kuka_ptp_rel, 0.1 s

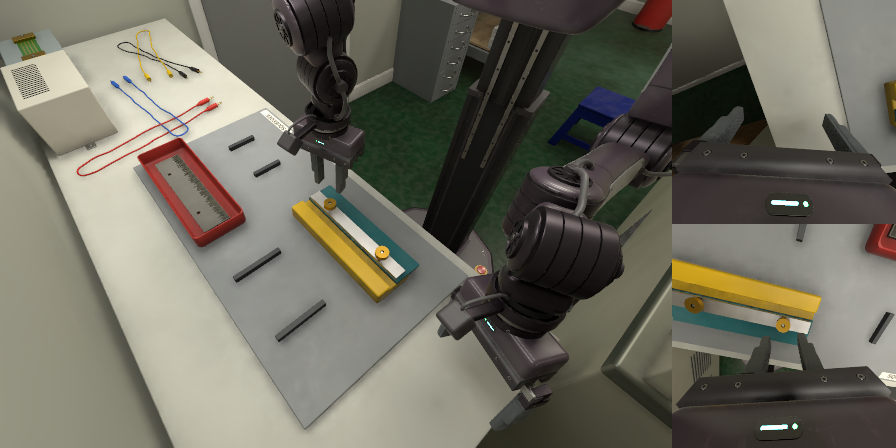R joints 83 35 -103 105 -74 -11 151, 420 -121 113, 1 0 -100, 15 -99 0, 36. L joints 12 7 -12 97 29 -93 -51, 549 235 110, 26 8 -96, -53 -82 -21, 110. Torso joints 831. Base. Camera 734 173 554, -44 -40 -80, -66 75 -1

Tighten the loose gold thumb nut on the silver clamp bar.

R: PTP_REL {A1 6.48, A2 1.82, A3 -3.03, A4 5.19, A5 0.45, A6 3.71, A7 -1.28}
R: GRIP(54.3)
L: PTP_REL {A1 0.14, A2 0.44, A3 0.64, A4 1.41, A5 -4.14, A6 -1.55, A7 3.55}
SET_torso({t1 -9.9})
